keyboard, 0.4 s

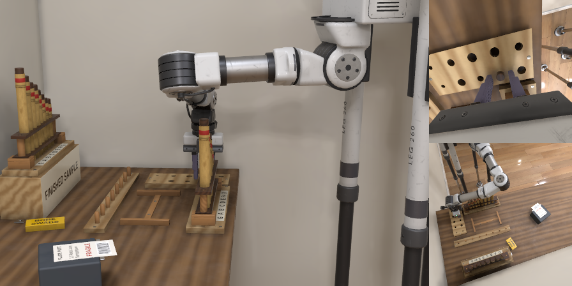R -34 524 1732, 0 100 0, 100 0 -6, 34. Base. Camera 1308, 0 24 97, 100 1 0

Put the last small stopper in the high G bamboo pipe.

> f2 x20
